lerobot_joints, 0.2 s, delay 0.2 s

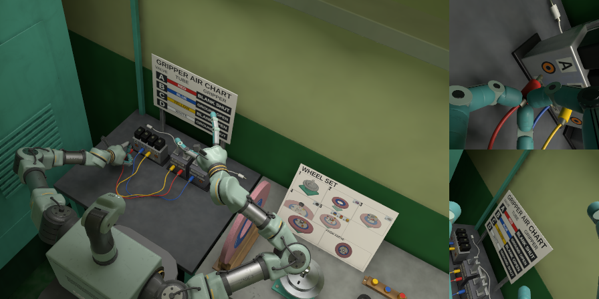R joints 97 41 -55 129 -140 64 -61, 484 -16 590, 66 75 -7, 75 -64 13, 142, tips 0 -82 147, 71 41 147, -71 41 147. L joints 60 66 -90 94 28 -35 -98, 603 435 49, 77 1 -64, 64 0 77, 8, tips 0 12 132, 11 -5 132, -11 -5 132. Torso joints 395. Base. Camera -321 -472 1637, 58 27 -77, 52 -85 9
{"right_j1.pos": 97.4, "right_j2.pos": 41.5, "right_j3.pos": -55.4, "right_j4.pos": 128.6, "right_j5.pos": -140.1, "right_j6.pos": 64.1, "right_j7.pos": -60.7, "right_grip.pos": 100, "right_thumb_x.pos": 0.0, "right_thumb_y.pos": -81.8, "right_thumb_z.pos": 146.7, "right_index_x.pos": 70.7, "right_index_y.pos": 40.8, "right_index_z.pos": 146.7, "right_middle_x.pos": -70.7, "right_middle_y.pos": 40.8, "right_middle_z.pos": 146.7, "left_j1.pos": 60.5, "left_j2.pos": 65.8, "left_j3.pos": -90.4, "left_j4.pos": 94.1, "left_j5.pos": 28.5, "left_j6.pos": -34.9, "left_j7.pos": -98.0, "left_grip.pos": 6, "left_thumb_x.pos": 0.0, "left_thumb_y.pos": 12.3, "left_thumb_z.pos": 131.7, "left_index_x.pos": 11.1, "left_index_y.pos": -4.9, "left_index_z.pos": 132.2, "left_middle_x.pos": -10.7, "left_middle_y.pos": -4.9, "left_middle_z.pos": 132.1, "t1.pos": 395.2, "forward.pos": 0.0, "left.pos": 0.0, "turn_left.pos": 0.0}

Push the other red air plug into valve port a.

{"right_j1.pos": 97.4, "right_j2.pos": 41.5, "right_j3.pos": -55.4, "right_j4.pos": 128.7, "right_j5.pos": -140.1, "right_j6.pos": 64.1, "right_j7.pos": -60.7, "right_grip.pos": 100, "right_thumb_x.pos": 0.0, "right_thumb_y.pos": -81.8, "right_thumb_z.pos": 146.7, "right_index_x.pos": 70.7, "right_index_y.pos": 40.8, "right_index_z.pos": 146.8, "right_middle_x.pos": -70.7, "right_middle_y.pos": 40.8, "right_middle_z.pos": 146.8, "left_j1.pos": 62.0, "left_j2.pos": 63.5, "left_j3.pos": -90.8, "left_j4.pos": 90.5, "left_j5.pos": 30.0, "left_j6.pos": -34.1, "left_j7.pos": -99.5, "left_grip.pos": 0, "left_thumb_x.pos": 0.0, "left_thumb_y.pos": 13.3, "left_thumb_z.pos": 131.7, "left_index_x.pos": 1.1, "left_index_y.pos": -3.9, "left_index_z.pos": 125.2, "left_middle_x.pos": -0.7, "left_middle_y.pos": -3.6, "left_middle_z.pos": 125.2, "t1.pos": 395.2, "forward.pos": -0.2, "left.pos": 0.0, "turn_left.pos": 0.0}
